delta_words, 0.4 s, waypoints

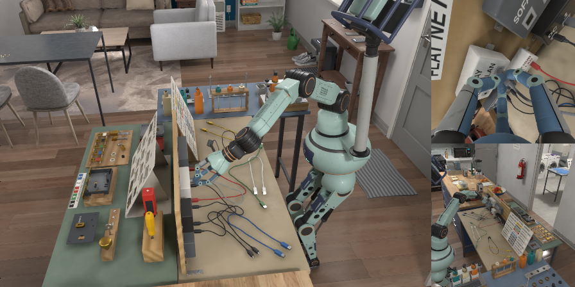R -87 894 1060, -76 65 -7, 64 76 5, 4, tips 0 -3 144, 13 5 147, -13 4 147. Base. Camera 1965, -1 57 82, 100 2 0

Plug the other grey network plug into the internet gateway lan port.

R left 8 down 1 close 4t500506497i480491488m520494489 B500500500
